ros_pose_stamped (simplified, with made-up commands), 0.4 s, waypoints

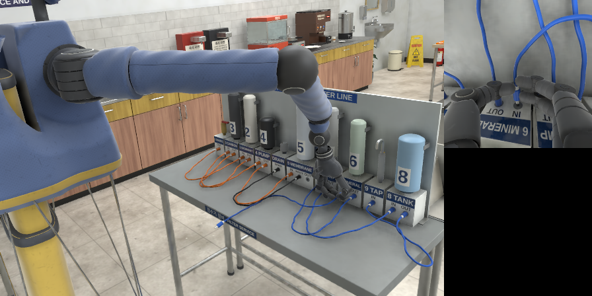R 852 -482 42, 21 -14 -97, 3 99 -14, 2, tips 0 -16 160, 15 4 161, -15 13 161. Camera -226 -1322 788, 52 77 -36, 81 -59 -8
pose: {position: {x: 0.8519, y: -0.4817, z: 0.0424}, orientation: {x: 0.007, y: 0.992, z: -0.071, w: 0.106}}
gripper: {position: 0.0023}
thumb: {thumb_x: 0.0000, thumb_y: -0.0160, thumb_z: 0.1599}
index: {index_x: 0.0152, index_y: 0.0043, index_z: 0.1608}
middle: {middle_x: -0.0152, middle_y: 0.0132, middle_z: 0.1607}

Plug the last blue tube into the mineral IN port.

pose: {position: {x: 0.8561, y: -0.4816, z: 0.0424}, orientation: {x: 0.007, y: 0.992, z: -0.072, w: 0.106}}
gripper: {position: 0.0000}
thumb: {thumb_x: 0.0000, thumb_y: -0.0099, thumb_z: 0.1567}
index: {index_x: 0.0152, index_y: -0.0008, index_z: 0.1576}
middle: {middle_x: -0.0152, middle_y: 0.0092, middle_z: 0.1587}
